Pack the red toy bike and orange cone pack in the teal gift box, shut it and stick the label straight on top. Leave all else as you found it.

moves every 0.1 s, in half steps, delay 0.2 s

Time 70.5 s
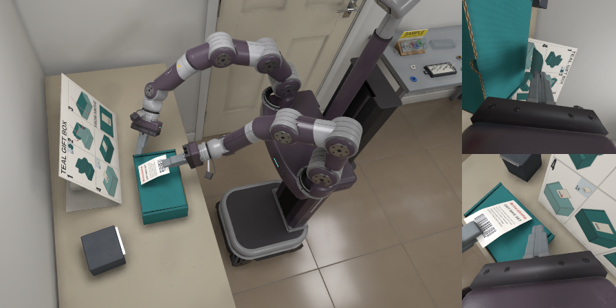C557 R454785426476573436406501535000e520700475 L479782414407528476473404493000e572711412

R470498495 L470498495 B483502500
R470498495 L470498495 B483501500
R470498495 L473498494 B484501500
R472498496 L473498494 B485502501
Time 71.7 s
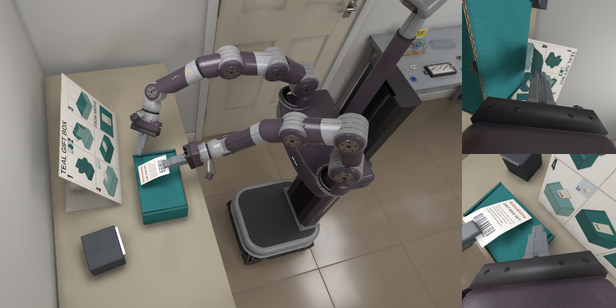C557 R454785426476573436406500535000e528713476 L479782414407528476473404493000e579716414

hold
R502498501
hold
hold
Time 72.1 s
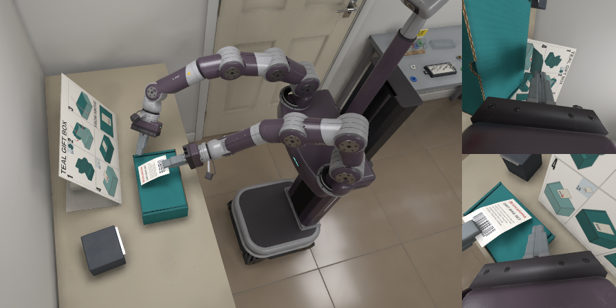C557 R454785426476573436406500535000e529714476 L479782414407527476474404494000e580717414

hold
L508516498501502503500
R504500493 L516534498
R514506464 L519544500
R524514430 L519540503
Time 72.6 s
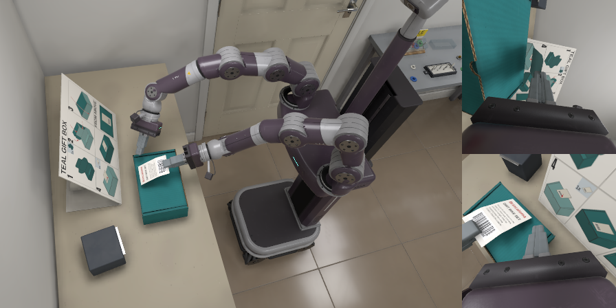C557 R454785426476573436406500535000e529714476 L479783414407526476475404494000e580717414

R530518410 L519540503
R530522412 L521540501500502500500
R524528437 L513526501
R516534465
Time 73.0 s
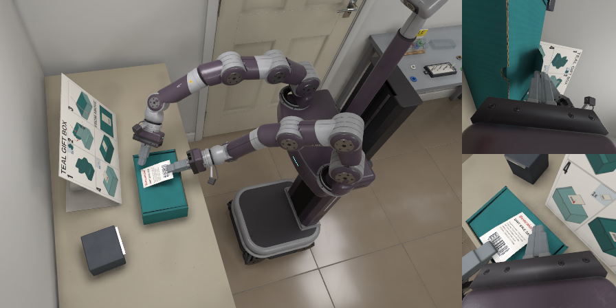C557 R458788414476573436406500535000e530715469 L483792414406526476475403494000e579723415

R507530485
R502522497 L502498501500500500513
R502516501
hold
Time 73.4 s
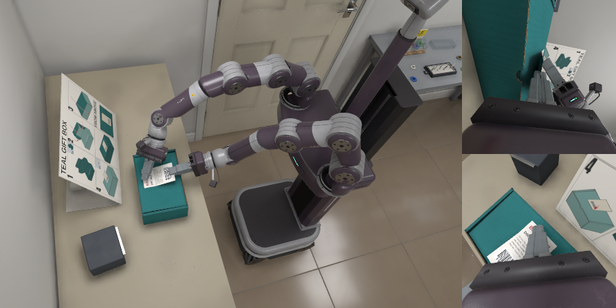C557 R461794405476573436406500535000e531719464 L484795414406526477475403494000e579725415

hold
L504498500
L528496501500502496500
L553494503503504492500
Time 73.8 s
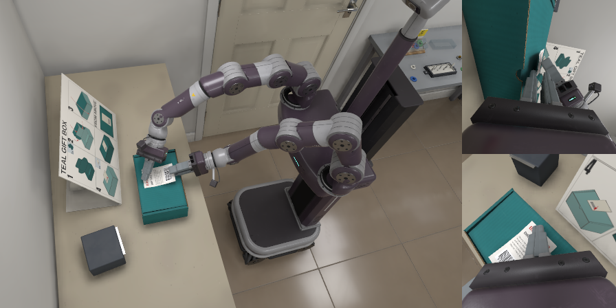C557 R461794405476572435406500535000e531720464 L484795415406526477475403494013e579726415

R504516500e498512499 L563504510502506489500e523460501
L556522513503508488500
L534542510503510485500
L514558504503512485500
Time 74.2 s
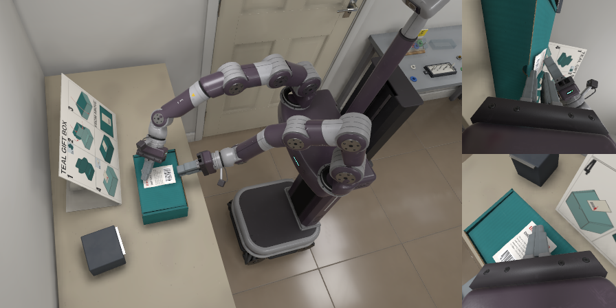C557 R461794405476572435406499535000e531720464 L493795416407530480470405493013e583720415

L497552501501510487500
L491540499502508489500
L493520500502506494500
L498506499
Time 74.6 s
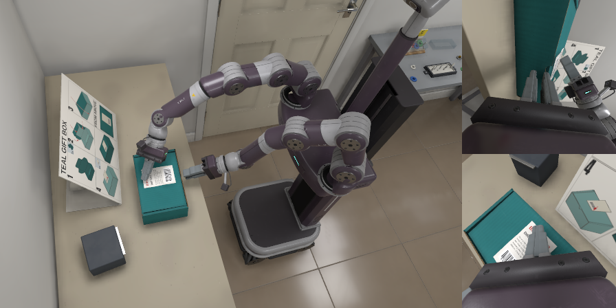C557 R461794405476572435406499535000e531720464 L497805417409540487461408495013e582722414

hold
hold
R517512504e498512499 Le485492505
R531510508
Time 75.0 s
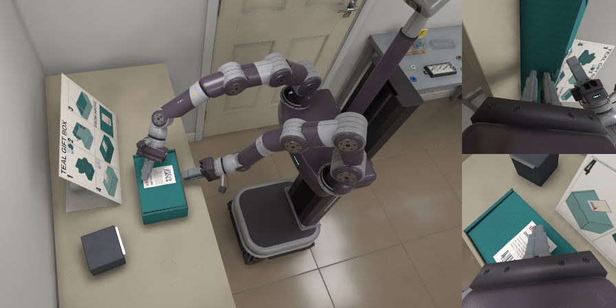C557 R461794405476572435406499535000e531720464 L496808417410542490458409495013e581723413

R546510510
R556508513
R560508515
R561508516
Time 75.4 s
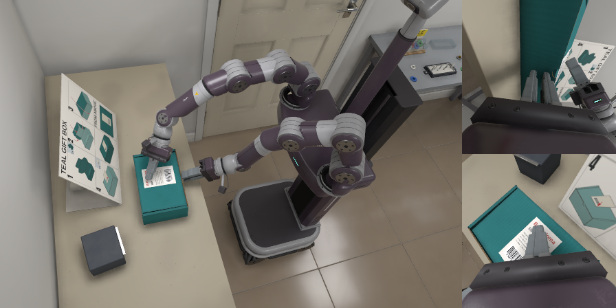C557 R466794406475572435406499535000e534717465 L496808417410542490458409495013e580722414

R560506515
R561506513
R558506514
R550502511
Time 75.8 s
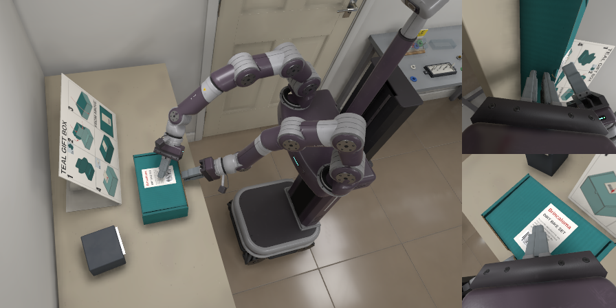C557 R477794409475572436406499535000e539710466 L497808417410542490458409495013e580722414

R525488497
R494474484
R451478469
R423492460
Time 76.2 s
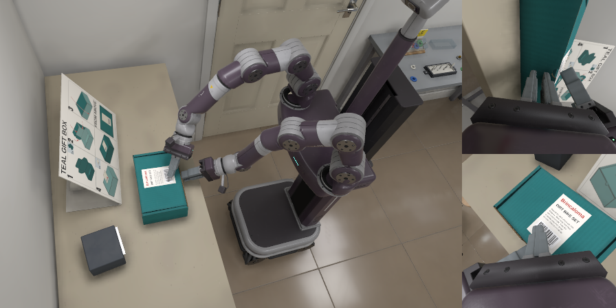C557 R484793410476573436406500535000e544706467 L496808417410542490458409495013e580722414

R411502457
R416504460
R451514476
R490520493
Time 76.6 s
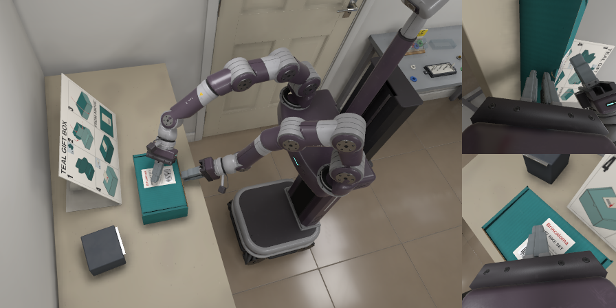C557 R468792401477574436406501534000e536713462 L496808417410542490458409495013e580722414

R524512504
R546508510
R558508514
R561508516
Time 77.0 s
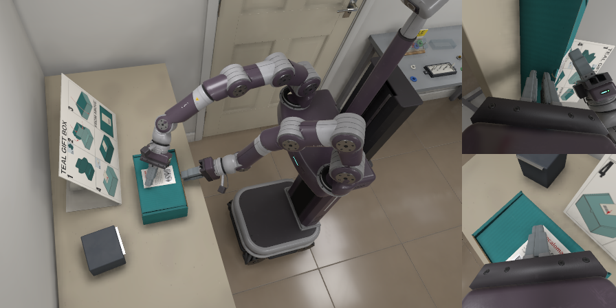C557 R466794400476573436406500535000e534719461 L496808417410542490458409495013e580722414

R564508515
R564506515
R564506515
R556502517
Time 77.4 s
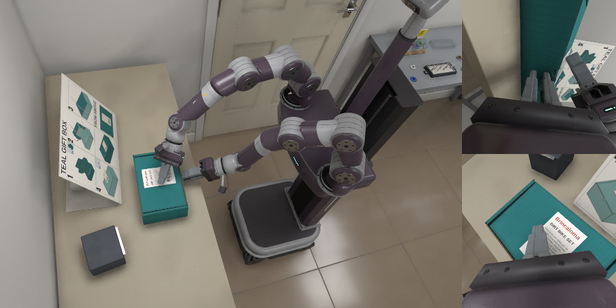C557 R477794402475573436406499535000e539711462 L496808417410542490458409495013e580722414

R525488521
R486474525
R441476521
R412494519
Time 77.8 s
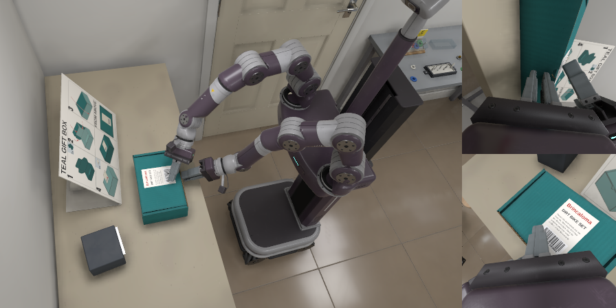C557 R484793406476573436406500535000e545706464 L496808417410542490458409495013e580722414

R395504518
R398504518
R439512513
R486520507
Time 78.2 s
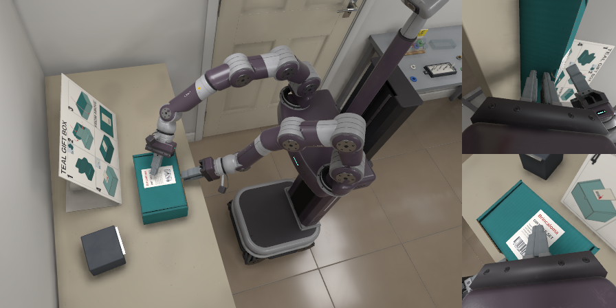C557 R466792410477573436406501534000e536712466 L496808417410542490458409495013e580722414

R524514506
R546508510
R559508512
R562508514
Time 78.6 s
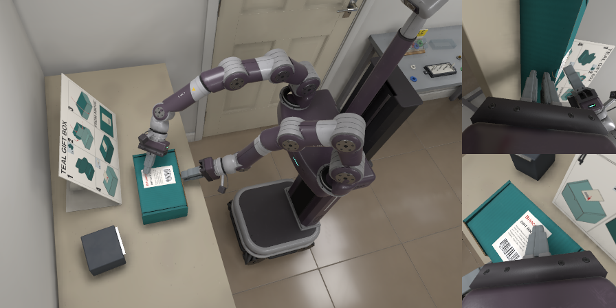C557 R463794412476573436406500535000e532717468 L496808417410542490458409495013e580722414

R565508513
R565506513
R565506513
R558506514
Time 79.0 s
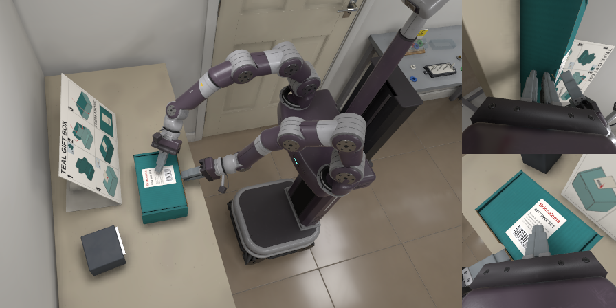C557 R474794415475573436406499535000e538710469 L497808417410542489458409495013e580722414

R540504509
hold
hold
hold
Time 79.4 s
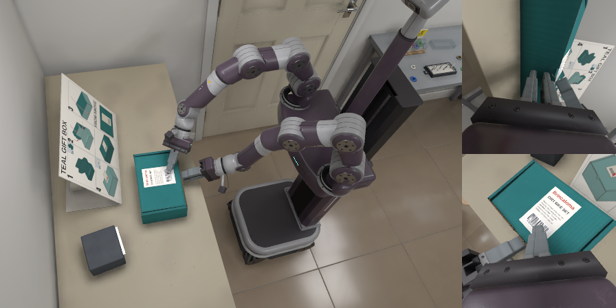C557 R482795417475573436406499535000e543706470 L496808417410542490458409495013e580722414

R504480500 L526488486500496496500
R505458503500500500510 L548476469501492491510
R503444514e509480504 L553464448503488488500e520436480
R507454530500500500526 L543458430504486486518
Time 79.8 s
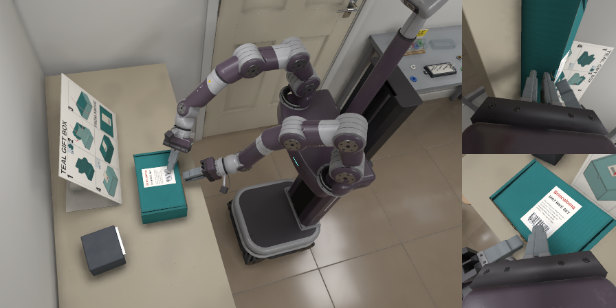C557 R483793417476573436406500535000e543704470 L499807415411544488456410494013e581720413

R505466548 L534454417503484485500
R505476558500500500517 L530454410503484485512
R504476564 L530452410504484483500
R507476566500500500517 L531452411504484483512
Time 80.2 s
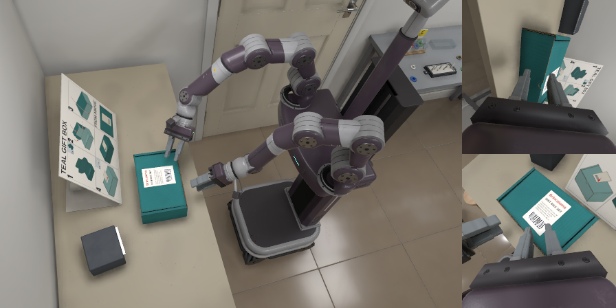C557 R484784425476573436406500535040e547698475 L508798401417553481449415487047e586707407

R507476566 L531450411503482485500
R505476563 L528454416501484487500
R504486541 L519470445501490491500
R502494516
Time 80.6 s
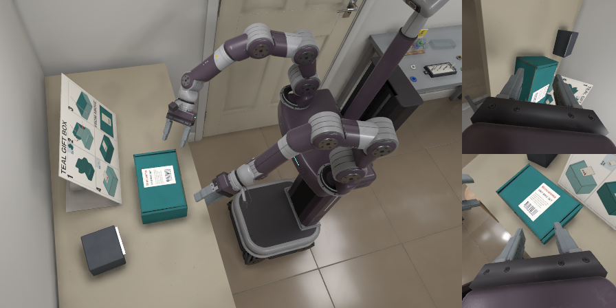C557 R484780438475573436406499535060e549693482 L513788383426562474442421479060e594695399

hold
hold
hold
hold
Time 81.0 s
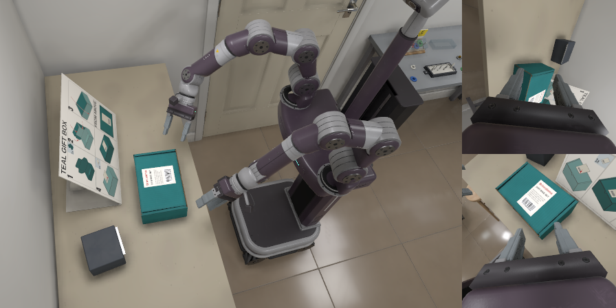C557 R484779442476573436406500535060e550692485 L515786378428564473440423477060e596691397

R503498499
hold
hold
hold
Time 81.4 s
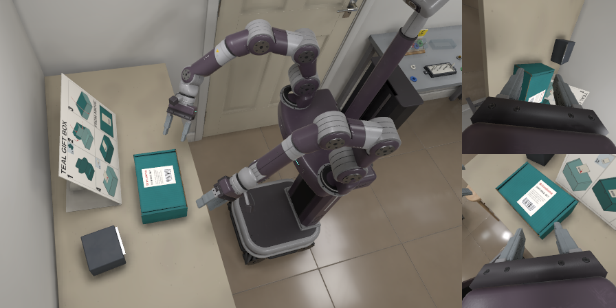C557 R484778442476573436406499535060e550692485 L515786378428564472440423477060e596691397

hold
hold
hold
hold
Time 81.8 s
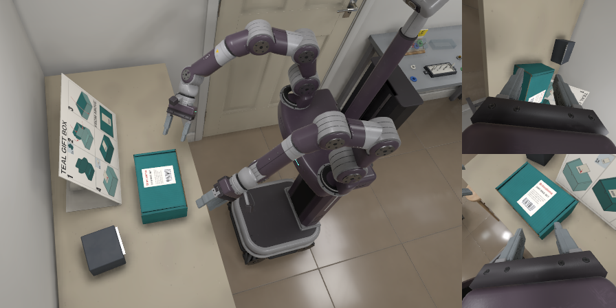C557 R484779442476573436406499535060e550692485 L515786378428564472440423477060e596691397

done
